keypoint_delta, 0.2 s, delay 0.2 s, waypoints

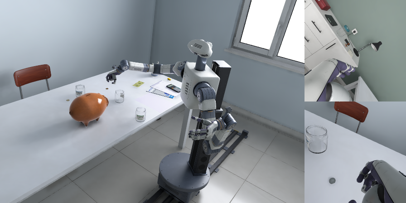R -274 1001 2068, -15 96 -25, -77 5 64, 24, tips 16 20 106, 17 74 107, 6 44 74, -10 40 67, -21 39 60. L 290 749 1133, -98 -3 19, 19 -19 96, 96, tips 15 12 123, 21 -106 124, 4 -106 125, -13 -107 122, -28 -104 102. Base. Camera 1119, 5 48 87, 100 -10 0

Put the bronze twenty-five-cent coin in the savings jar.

R469549569507507524515505519t500500500i500500500m500500500r500500500l500500500 L500500500 B500500500
